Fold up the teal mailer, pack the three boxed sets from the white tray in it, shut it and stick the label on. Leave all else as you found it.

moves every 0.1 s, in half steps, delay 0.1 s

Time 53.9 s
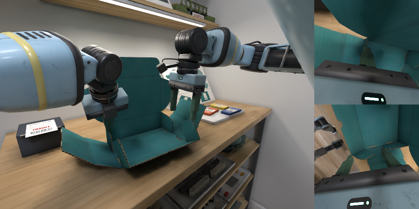C515 R523539363494600502446495584083e596494394 L461547355485590542584489553000e436504263

R507544527
R477512542502500497500e491498499
R464500548e478492498
R461504549e478498498
R464518548e482508499
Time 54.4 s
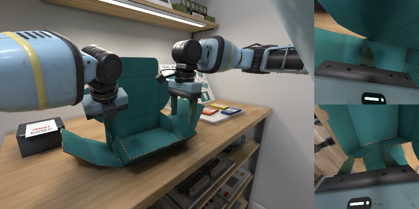C515 R520543372498600503446497584077e593496394 L461547355485589542584489553000e436504263

R468528546502500501485e485510498
R481532528
R494532510 L498506499498500499510
L497472493500498496500
L492434486504498493518
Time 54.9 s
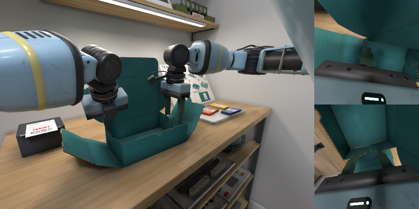C515 R515546379498600503446497584061e591497393 L461545355486590542583488554010e435503263

L475420471510500492500
L459434459512500491505
L442464449511498490500
L433488441511498490506e470506403
L428500438511498490500e476508400
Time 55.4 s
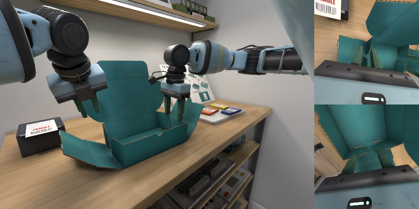C515 R515546379497600503446496584061e591496393 L451531345492586550582477553029e430500250

L428500438510498492505
L428500438510500492500
L428508441510500492504
L442528456512498491500
L459554475512498491500
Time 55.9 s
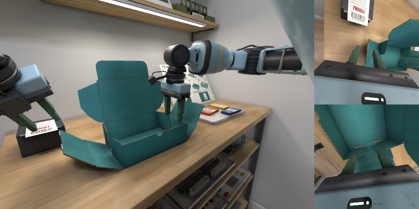C515 R515546379498600503446496584061e591496393 L432532328498581559579465551038e426503223

L482578499511498490500
L501584514510498492500e506534494
L508556514
L503518507503500499503
hold
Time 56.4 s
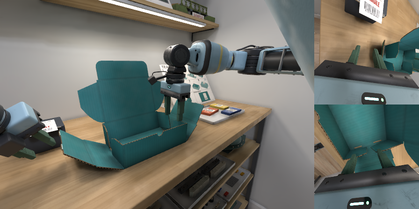C515 R515546379498600503446496584061e591497393 L429549328502576565576456549038e427511216

hold
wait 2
L499462478493500503489
L502426462490500506479
L520422479488498509500
L541446513487498511487
